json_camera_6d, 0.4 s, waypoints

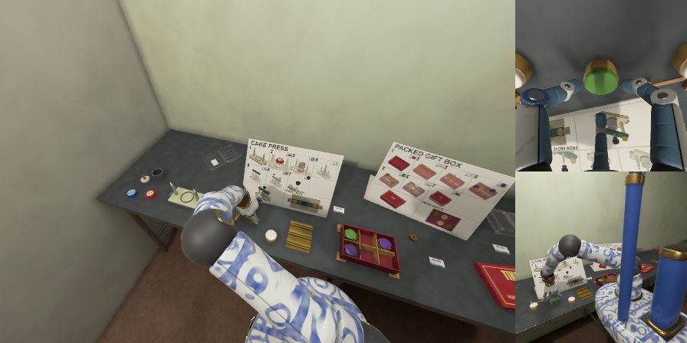R -18 182 883, 22 43 87, -37 -79 49, 66, tips 0 -41 146, 35 20 147, -35 20 147. Base. Camera 813, 0 -68 -73
{"arm": {"position": [-0.018, 0.182, 0.883], "rotation": [-0.902, 0.430, 0.019, -0.368, -0.793, 0.485], "gripper": 0.066, "thumb": [0.000, -0.041, 0.146], "index": [0.035, 0.020, 0.147], "middle": [-0.035, 0.020, 0.147]}, "base": [0.000, 0.000, 0.000]}

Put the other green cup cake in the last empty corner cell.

{"arm": {"position": [-0.018, 0.182, 0.883], "rotation": [-0.903, 0.430, 0.019, -0.368, -0.793, 0.485], "gripper": 0.037, "thumb": [0.000, -0.026, 0.146], "index": [0.021, 0.013, 0.147], "middle": [-0.022, 0.013, 0.147]}, "base": [0.000, 0.000, 0.000]}
